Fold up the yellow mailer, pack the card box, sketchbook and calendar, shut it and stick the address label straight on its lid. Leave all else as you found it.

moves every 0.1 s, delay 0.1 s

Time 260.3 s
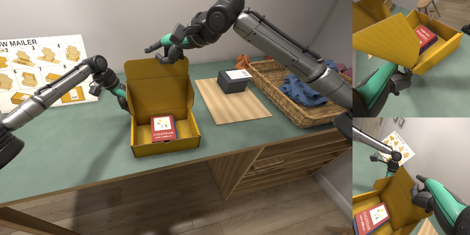C547 R494563358486598514430480569000t530583585i526639602m505540564r490538559l485530575e586549293 L450614365479598498403479487000t530417586i526357597m505460564r490462558l487470580e412560287 E500541

Ri501502497 Lt500502500i501502503
Lt501503501i501500501
hold
R501502495i500503497 Lt501501500i500499499
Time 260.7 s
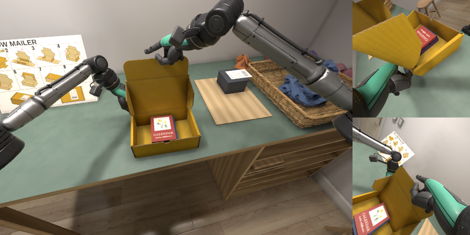C547 R494563358485598514431479569000t530583585i526638603m505540564r490538559l485530575e586550293 L450614365479598498403479487000t530419586i527357598m505460564r490462558l487470580e412560287 E500541

R503507483 Lt501500498i500498497
R505510472500499499500 Lt501498496i500497497
R506510466499499498500i500502497 Lt501497494
R506509465i500502497 L500499499t501496493
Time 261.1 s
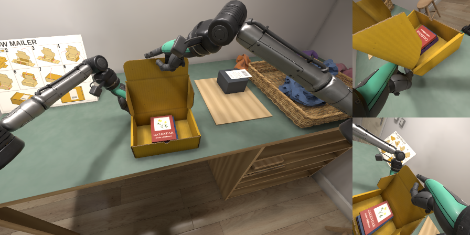C547 R495566352485598515430479569000t530583585i526641600m505540564r490538559l485530575e590552290 L450614365479598497403479487000t531420585i527356597m505460564r490462558l487470580e412560287 E500541

R506510465497499498500i501502497e515500490 Lt501496492i500501501
R507512466496499496500i502502497 Lt500497496i500502502
R508514468496497495500i504502497 Lt499500504
R508517470495496495500i504502497 Lt498501507i500501501
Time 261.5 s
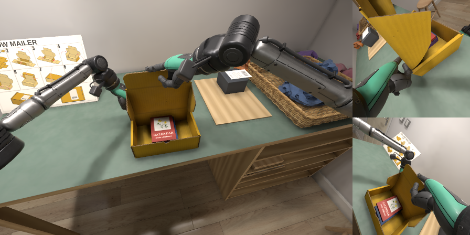C546 R498569337487598513430482569000t530583585i526644596m505540564r490538559l485530575e597553286 L450614365479598498403479487000t532415576i527356596m505460564r490462558l487470580e411560287 E500541

R508519471494495493500i504502497 Lt498502508
R508521472493494492500i503502497
R507524474492493491500i501502497
R507524475491493490500i498502497
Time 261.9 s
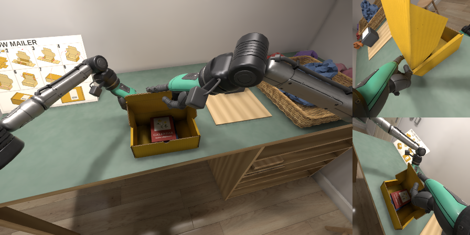C546 R502576324493600506424491564000t530583585i530646594m505540564r490538559l485530575e602554282 L450614365479598498403479487000t530416584i527357597m505460564r490462558l487470580e411560287 E500541

R507524477491494489500i495502497
R506526478491496488500i495502497
R503526478491499487500i495502497
R500527480490503487500i498502497r500499500
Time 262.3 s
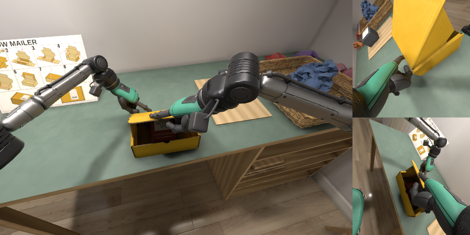C547 R505587314508599494419510558000t530583585i525648591m505540564r490538558l485530574e601555281 L450614365479598498403479487000t530417585i527357597m505460564r490462558l487470580e411560287 E500541

R498527483490507487500i502502497
R496528486490509488500i506500500
R494529488490510489500i505498503
R493526490490510490500i505495507e478507511
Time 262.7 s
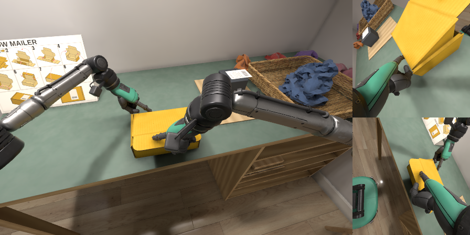C547 R506598305525594478428533561000t530583585i526650588m505540564r490538558l486529574e594558285 L450614365479598498403479487000t530417585i527357597m505460564r490462558l487470580e411560287 E500541

R492516494491510491500i504495507
R492506498491510491500i503495507
R492503499490510492500i499495506
R492505500489510492500i496496505
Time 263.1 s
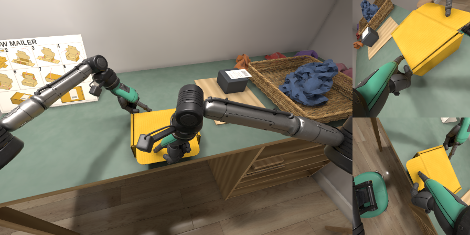C547 R503605302532587462443550566000t530583585i530648591m505540564r490538558l486529574e585560290 L450614365479598498403479487000t530417585i527357597m505460564r490462558l487470580e411560287 E500541

R492506501488511491500i494497505
R493505501489510491500i494495506
R497504501492506494500i494495506
Ri494496505
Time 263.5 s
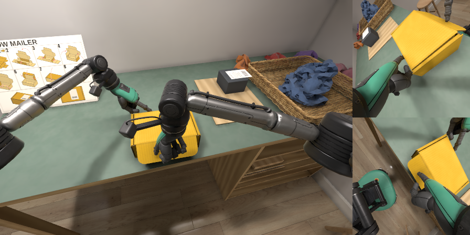C547 R499605301532579447458562566000t530583585i529645595m505540564r490538558l486529574e577561293 L450614365479598498403479487000t530417585i527357597m505460564r490462558l487470580e411560288 E500541

R502502502i494497503
Ri495500500
R501502501498502498500i495504496
R498507497497505497500i497506494
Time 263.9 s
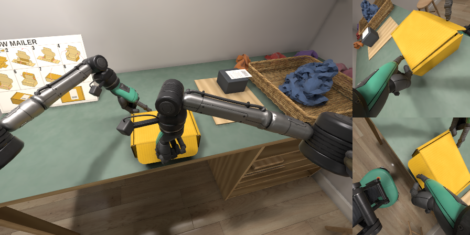C547 R499606301533576444460565565000t530583585i525638602m505540564r490538558l486529574e576562293 L450614365479598498403479487000t530417585i527357597m505460564r490462558l487470580e411560287 E500541

R496512495495507497500i498505494
R495515497494508497500i501502497
R495514502494509496500i504502497
R494509510494509497500i506502498
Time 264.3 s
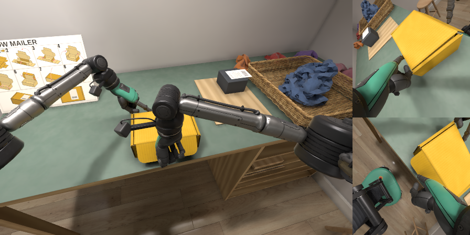C546 R497609299530572438467569565000t530583585i524640601m505540564r490538558l486529574e574564293 L450614365479598498403479487000t530417585i527357597m505460564r490462558l487470580e411560288 E500541

R492500517494508498500i505502498
R492495519494507498500i502502497 Lt500501499i503500500
R492491518494506498500i498503497e486486508 Lt501502501i504500501
R493487516495506499500i495503497e489480510 Lt501504502
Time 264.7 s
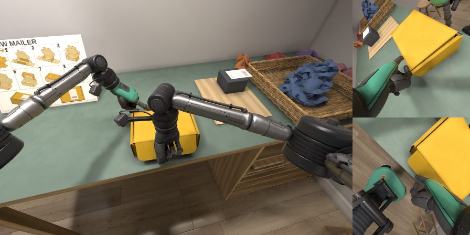C547 R494611302526564428478577560000t530583585i530636605m505540564r490538558l486529574e568564293 L450614365479598497403479487000t529417585i526357597m505460564r490462558l487470580e411560287 E500541

R495484513496506499500i495503497e492479509 Lt501504502i505501501
R496482510496504499500i495503497e494479508 Li505500499
R497480508497503500500i495503497e496478508 Lt501501500i506498497
R498480507497502500500i496503497e497479507
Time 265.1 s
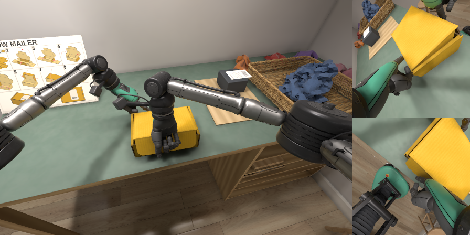C547 R492605307523557421485582555000t530583585i525634608m505540564r490538558l486529574e563556297 L450614366479598497403479486000t530421587i527357598m505460564r490462558l487470580e412560287 E500541

R499480506498501500500i499503498e497479506 Lt500496497i499500500
R500480505499500500500i502502498e498479505 Lt499493493i499500500
R500480504i505502498e498482504 Lt499495495i499499498
R499480503i506502498e500482503 Lt499498499
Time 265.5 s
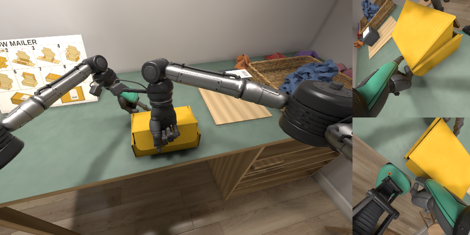C547 R492597309522553418487585551000t530583585i523632609m505540564r490538558l486529574e562548300 L450614365479598497403479486000t530418584i526356597m505460564r490462558l487470580e412560287 E500541

R498482505i506502498e499481503 Lt500501503i503498497
R498488512i504502498 L500500499500501499500i506499498
R497495517503500501500i502503497 Li507500500
R496501517504501502500i498504497 L501500499500501500500t500503502i507501501
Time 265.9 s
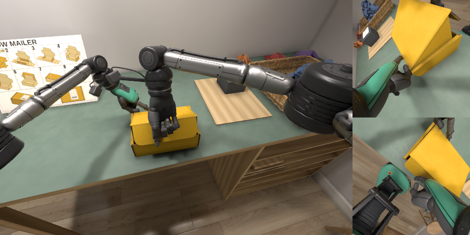C547 R491590310522553418487585551000t530583585i528630610m505540564r490538558l486529574e561541301 L450614365479598497403479487000t530416583i524356595m505460564r490462558l487470580e411560287 E500541

R496506514504501502500i495506495 Lt500505503i507502503
R497513509504501502500i495506495 Lt500506504
R499518506504502501500i495505496 Lt500505504
R499520505503503501500i498505495 Lt500503501i507499499
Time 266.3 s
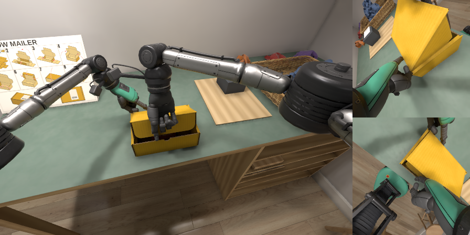C546 R490592316521557421486582555000t530583585i524630610m505540564r490538558l486529574e559541301 L450613366479598497403479485000t529420584i523358599m505460564r490462558l487470580e411560288 E500541

R499518505502503501500i501505496 Lt501500498i507498497
R499511506i505503497
Ri506505496 Lt501495499i507497497
R499503507i506505496 L501503497
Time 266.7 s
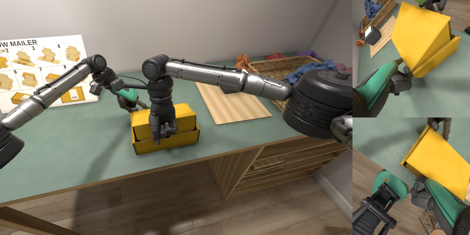C546 R490599315518561423486579560000t530583585i522629611m505540564r490538558l486529574e562544301 L450613366480598497403480484000t530421583i518358599m505460564r490462558l487470580e411560288 E500541

Ri506506495 Li507497497
R499503506i506506495 Lt500497501
R499506505 Lt500499502i507497497
R500509503 Lt501501502
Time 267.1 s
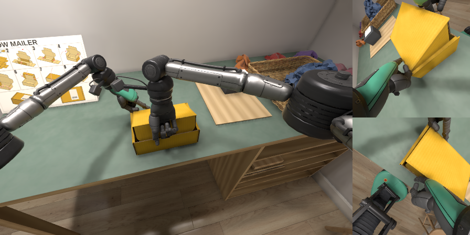C546 R490599315517562423487579560000t530583585i526627612m505540564r490538558l486529574e562544301 L450613366480598497403480484000t530416582i516357598m505460564r490462558l487470580e411560288 E500541

R500510502i500506495 Lt501504503
R500509502i496507495 Lt501506504
hold
Ri495507495
